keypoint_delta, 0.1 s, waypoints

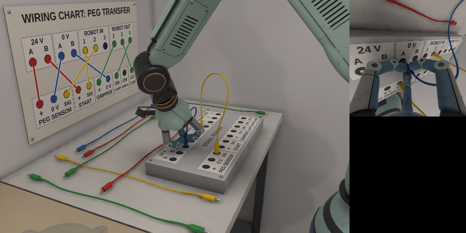R 27 373 802, 32 84 43, 67 -52 53, 9, tips 0 -10 130, 12 4 132, -13 6 132. Base. Camera 436, 0 36 93, 100 1 0

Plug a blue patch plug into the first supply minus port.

R508491513481516468490519477t500499500i500501500m499501500 B500500500
